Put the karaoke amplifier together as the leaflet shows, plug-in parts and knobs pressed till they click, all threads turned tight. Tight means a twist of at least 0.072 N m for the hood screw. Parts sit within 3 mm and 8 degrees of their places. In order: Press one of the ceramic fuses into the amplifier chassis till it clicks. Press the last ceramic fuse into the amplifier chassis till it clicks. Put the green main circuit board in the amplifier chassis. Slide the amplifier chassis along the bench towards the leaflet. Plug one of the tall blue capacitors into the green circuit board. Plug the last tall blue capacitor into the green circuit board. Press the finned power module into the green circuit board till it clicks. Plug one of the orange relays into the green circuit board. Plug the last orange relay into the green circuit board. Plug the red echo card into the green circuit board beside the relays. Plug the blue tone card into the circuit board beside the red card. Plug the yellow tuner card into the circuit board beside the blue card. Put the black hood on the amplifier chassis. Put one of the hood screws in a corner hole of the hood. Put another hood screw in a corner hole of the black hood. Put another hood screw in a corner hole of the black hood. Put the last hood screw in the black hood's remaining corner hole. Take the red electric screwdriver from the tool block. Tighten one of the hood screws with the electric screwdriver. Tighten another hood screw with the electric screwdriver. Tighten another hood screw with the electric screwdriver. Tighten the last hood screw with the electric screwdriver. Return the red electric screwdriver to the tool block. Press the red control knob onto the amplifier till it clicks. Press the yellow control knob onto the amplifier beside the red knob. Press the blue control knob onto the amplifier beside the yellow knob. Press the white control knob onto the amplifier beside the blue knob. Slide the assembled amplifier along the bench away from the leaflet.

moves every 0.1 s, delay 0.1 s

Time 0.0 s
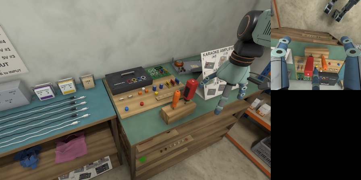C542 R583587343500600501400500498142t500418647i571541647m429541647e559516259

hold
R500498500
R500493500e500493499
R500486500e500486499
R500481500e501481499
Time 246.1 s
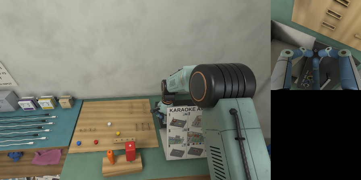C541 R544665375500600496507504600017t500484632i514508633m486508633e550548310

R468501507500511499500
R456504505500516499500
R446504502501520499500
R443505497502522500500
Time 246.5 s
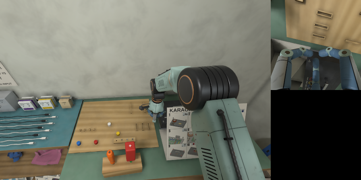C542 R525666377501600496530503595019t500483632i515509633m485509633e540551311

R442506491502523500500
R444506483502524500500
R447507475501524500500
R451509468501523500500
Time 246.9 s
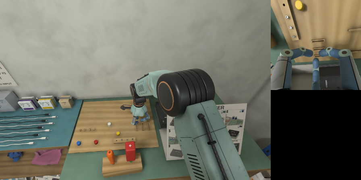C542 R501669370500600498562501579019t500483632i515509633m485509633e528552308

R456511464501522500500
R464511464501519500500
R471512467501516500500
R480512476501511501500
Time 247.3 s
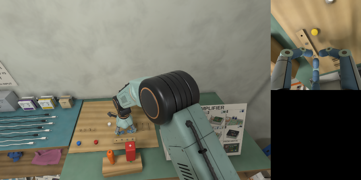C541 R484674354501600500582499558019t500483632i515509633m485509633e518551303

R489511485500506501500
R495507493500503500500
R499503498500501500500
hold
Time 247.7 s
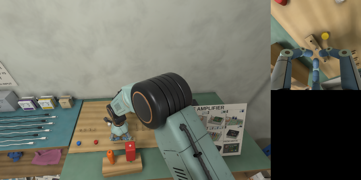C542 R481677350500600500585500553019t500483632i515509633m485509633e516551302

hold
R500510501502500500500
R500519501503500500500
R501519500502500500500
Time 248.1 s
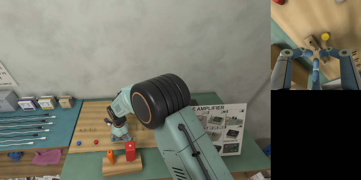C542 R481682350500600502585499553019t500483632i515509633m485509633e515553303

R501514500
R501507500
R500502500
hold
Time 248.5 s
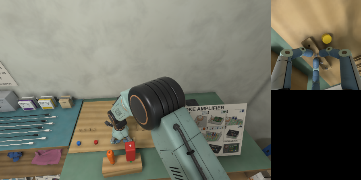C542 R481685350500600503585498552019t500483632i515509633m485509633e514556304

Rt500505500i496497500m504497500
hold
Rt500505500i496497500m504497500
Rt500504500i495498500m505497500
Rt500504500i495498500m505498500
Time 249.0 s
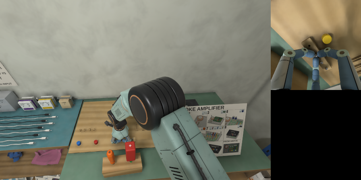C542 R481685350500600503585498552007t500489632i510506633m490506633e514556304

Rt500504500i495498500m505498500
Rt500501499i498499498m502499498
Rt500503497i495497495m505497495
Rt500505495i492495492m508495492
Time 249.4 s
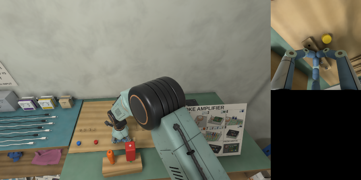C542 R481685350500600503585498552004t500490632i509505633m491505633e514555304

Rt500503498i495497496m505497496
Ri496497497
Rt500503498i495497497
hold
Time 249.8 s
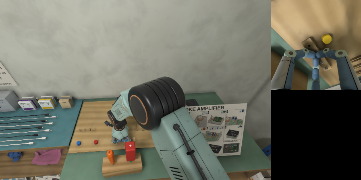C542 R481685350500600503585498552003t500490632i508505632m492505632e514555304

hold
R500496500
R500492500
R501489500
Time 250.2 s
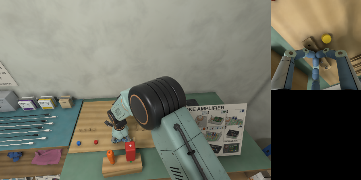C542 R481684350500600503585498552003t500490632i508505632m492505632e515554303

R502488501
R507484508
R514480516t500504497i495497496m506497496
R524480526i494496495m506496495
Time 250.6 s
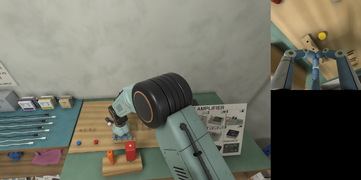C541 R484677354500600503585498552002t500490632i508504632m492504632e518551303

R533481535t500505497i493496495m507496495
R539484541501499500500t500506496i493496494m507496494
R541486544
R541489544
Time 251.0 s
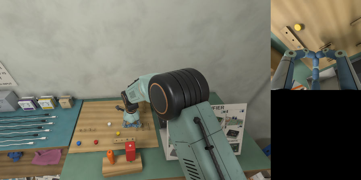C542 R503669373500600504585498553002t500491632i508504632m492504632e528551307

R542491546
R542492546
R543493545501499500500
R542494544
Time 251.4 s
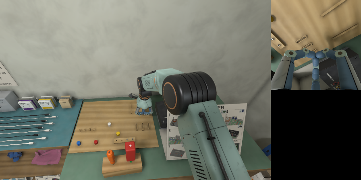C542 R521665394499600504584498554002t500491632i508504632m492504632e538559315

R542495545
R539496542
R536497540501499500500
R529498532
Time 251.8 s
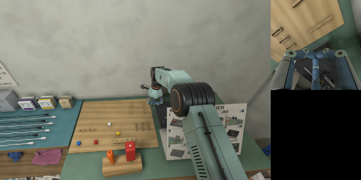C542 R536663410499600504584498554002t500491632i508504632m492504632e546577324

R520500522
R510506512
R503511504
R501507501
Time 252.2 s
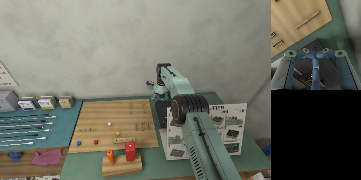C542 R542665416499600505584498555002t500491632i508504632m492504632e549589327

R500502500
hold
hold
R499504500
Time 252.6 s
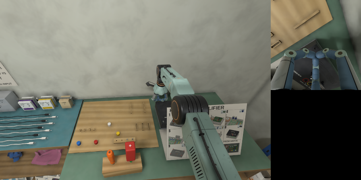C542 R542666416499600505584498555002t500491632i508504632m492504632e549589327

R498508499
R498509499
R498507500
R499506500
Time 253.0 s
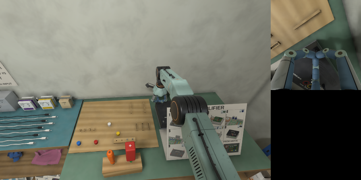C542 R541669415499600505584498555002t500491632i508504632m492504632e549590327

R500506500
R500504500
hold
Ri493495495m507495495
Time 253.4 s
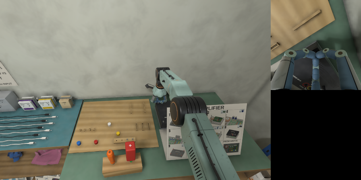C541 R541670416499600505584498555002t500491631i508505632m492505631e549591328

hold
R501503500
R501500500
R501496500
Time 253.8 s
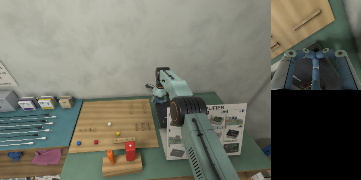C541 R541670416499600505584498555002t500491632i508504632m492504632e549591327

R500493500
R500491500
hold
hold
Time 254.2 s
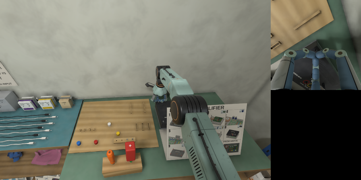C541 R541667416499600505584498555002t500491632i508504632m492504632e549589327

R500500500
hold
hold
R499496499500499500500
R496493498500497500500
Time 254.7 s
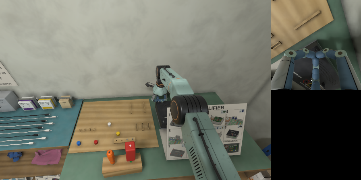C542 R541667415499600505584498555002t500491632i508504632m492504632e549588327

R489495494499490499500
R482499488499482499500
R472502482499472499500m506495495
R466502478499465499500
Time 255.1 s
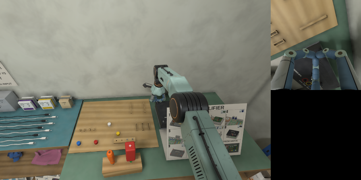C542 R535666412500600504571497571002t500491632i508504632m492504632e545580325

R460503474499461499500
R459504473499459499500
R458505473499458499500
R459505474498459499500
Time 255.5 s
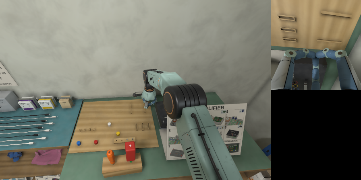C541 R518667400500600503518497598002t500491632i508504632m492504632e536570320

R458506474498459499500
R460508474498459500500
R461509475499460500500
R462510476499462500500
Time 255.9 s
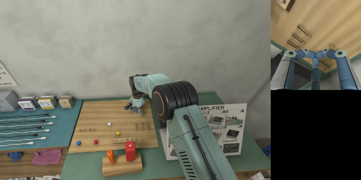C542 R500670389500600501456499590002t500491632i508504632m492504632e526566316

R469512481499469500500
R476514485498476500500
R487516492499487501500
R495518497500495501500
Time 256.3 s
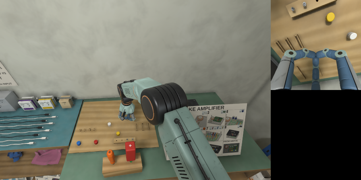C542 R487676381500600500423500564002t500491632i508504632m492504632e520569314

R499519499
R500517500
R500513500
R500509500
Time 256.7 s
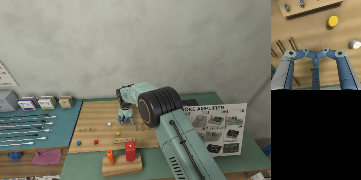C542 R487684380500600500422500562002t500491632i508504632m492504632e520573316

R500507500
R500505500t500505496i495496496m504496497
Rt500502499i498499499m501499499
R501504500t500499500i501501500m499501500
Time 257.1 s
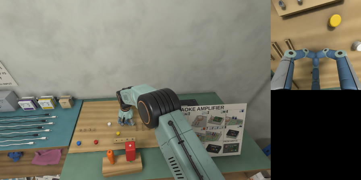C541 R487685381500600500422499562002t500490632i508504632m492504632e519574316

Rt500497500i503502500m497502500
Rt500496500m497502501
hold
Rt500499501i502501501
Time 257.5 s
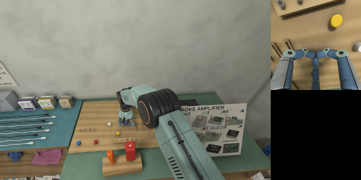C542 R487686380500600500422500562008t500487632i511506632m489506632e519574316

Rm499501501
Rt500496501i504503501m495503501
hold
Rt500496500i503502500
hold
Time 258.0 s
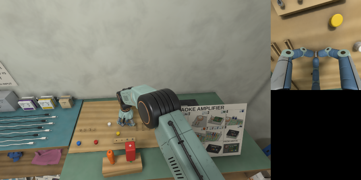C542 R487686380500600500422500562018t500483633i514508633m485509633e519574316

R499499500
R499493501
R500486502
R500480503
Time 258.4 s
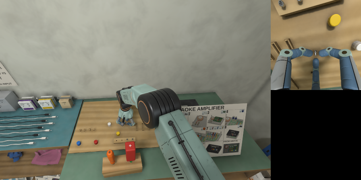C542 R487683381500600500422500562020t500482632i515509633m484509633e520573316

R500479503
R500486503
R500496501
hold
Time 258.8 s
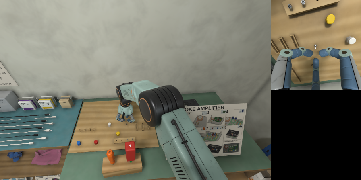C542 R487677382500600500422500562020t500482632i515509633m484509633e520570315

hold
R500501499500507500500
R500503499500516500500
R500504498500523499500
R500505498500526499500
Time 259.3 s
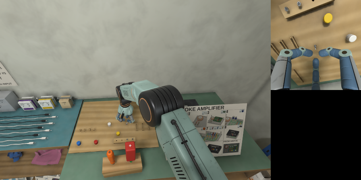C542 R487678381500600500433500574020t500482632i515509633m484509633e520570315

R500506497500528500500
R500506497500529500500
R500506497500529500500
R500507497500528500500
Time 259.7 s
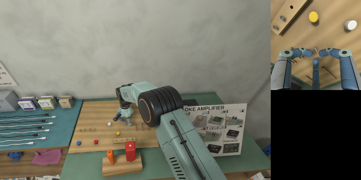C542 R487681380500600500470500595020t500482632i515509633m484509633e520571315

R500507498500526500500
R500507499501524500500
R500507499501516500500
R500509499500509500500
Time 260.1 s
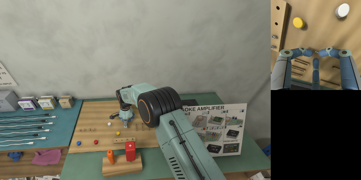C542 R487684379500600500509500600020t500482632i515509633m484509633e519572315

R500511499500504500500
R500510500t500505500i496497500m505497500
R500506500
Rt500505500i495497500m505497500
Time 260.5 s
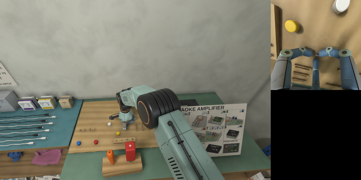C542 R487688379500600500513500599015t500484633i514508633m486508633e519575316

Rt500504500i495498499m505497499
R500500500t500504500i495498499m505497499
Rt500504500i495498500m505497500
Rt500502500i500500501m501500500
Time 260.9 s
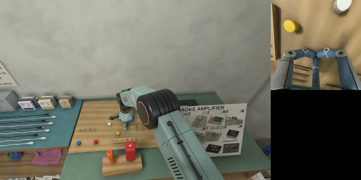C542 R487688379500600500512500599003t500490633i508505633m492505633e519575316

Rt500501498i498499498m502499497
Rt500502497i496497495m505497495
Ri496497496m504497496
Rt500503498i496497497m505497497
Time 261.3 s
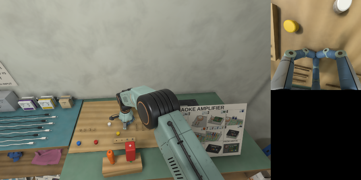C542 R487688379500600500512500599002t500490632i508504632m492504632e519575316

Rt500503499i496498498m504498498
hold
R500499500
R500496500
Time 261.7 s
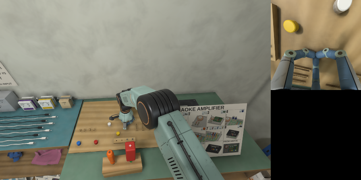C542 R487688379500600500512500599002t500490632i508504632m493504632e519575316

R500493500
R500491500
R500491500
R499489498500496498500
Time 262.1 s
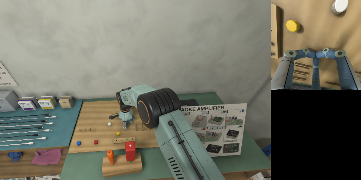C542 R487685379500600500512500599002t500490632i508504632m493504632e519572315

R498487496502492495500
R496487492503485491500
R494489489503478488500
R494491488503475485500
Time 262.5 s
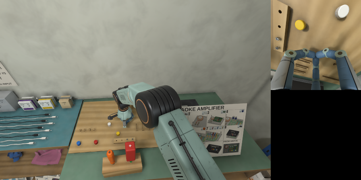C542 R486680377509600504495496600002t500490632i508504632m493504632e515568311

R494493487502474484500
R493495487500475483500
R493496487499475482500
R493497487498475481500
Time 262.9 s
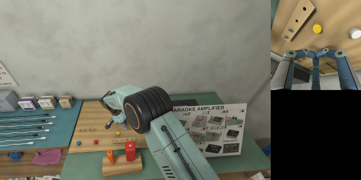C542 R484677371529595514457500590002t500490632i508504632m493504632e507567306

R493498487497476481500
R493500487495477480500
R494500487494478480500
R494500487493478479500
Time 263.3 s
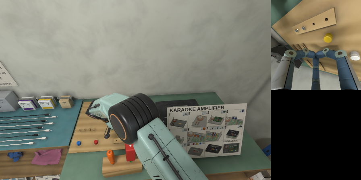C542 R481676366549584523430522568002t500491632i508504632m493504632e498571302

R494500487492479479500
R494502487491481478500
R493502488490482478500
R493503488489483477500i495498497m504497498
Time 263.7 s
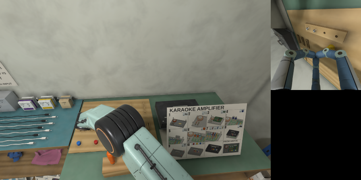C542 R479676360567567532426557536002t500491632i508504632m493504632e490579297

R494503487488484477500
R495504487487485477500
R494504487487486476500
R494506487486488476500
